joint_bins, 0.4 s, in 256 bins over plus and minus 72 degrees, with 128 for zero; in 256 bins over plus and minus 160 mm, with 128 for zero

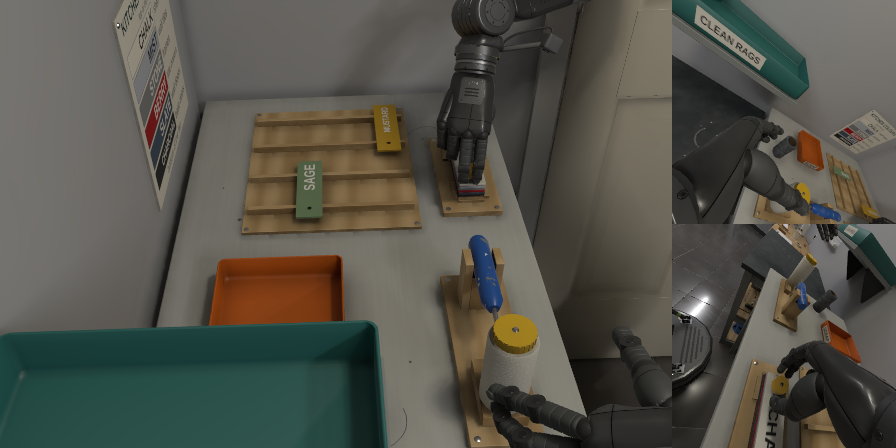R joints -31 61 22 110 91 -63 -53, 298 -401 53, -1 0 -100, 60 80 -1, 35, tips 15 22 125, 23 72 125, 6 72 125, -10 40 64, -21 39 58. L joints 29 27 -17 103 69 -60 58, 510 77 233, -6 -94 -33, -98 -1 19, 96, tips 15 12 123, 21 -106 124, 4 -106 125, -13 -107 122, -28 -104 102. Torso joints 396. Base. Camera 809 358 721, -27 -71 -66, -93 38 -3

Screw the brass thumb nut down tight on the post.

175 134 85 108 140 92 72 90 128 128 128 128 128 128 128 128 128 128 128 129 128 128 129 128 128 128 128 128 128 128 255 128 128 128 128 128 128 128 128 128 128 128 128 128 128 128 128 128 128 128
